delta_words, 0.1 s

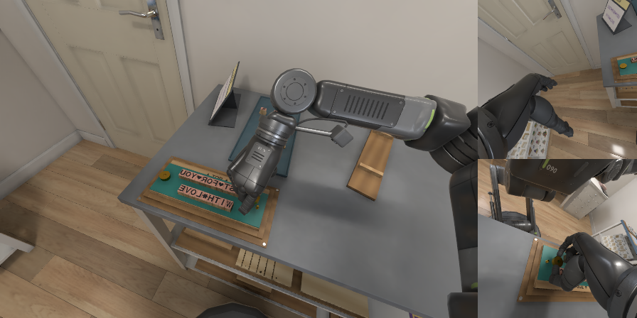R 49 355 198, 0 100 1, -57 0 -82, 11, tips 17 29 107, 18 64 108, 7 45 63, -10 43 56, -22 42 51. L -381 130 114, 0 100 0, 20 0 -98, 96, tips 15 12 123, 21 -106 124, 4 -106 125, -13 -107 122, -28 -104 102. Base. Head -12 35. Camera 406, 4 75 66, 100 -5 0

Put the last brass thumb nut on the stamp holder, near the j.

R down 1 away 1 tipaway 0 close 4t500501499i500496498m500499502r500499502l501499502 L right 0 B500500500 E501499
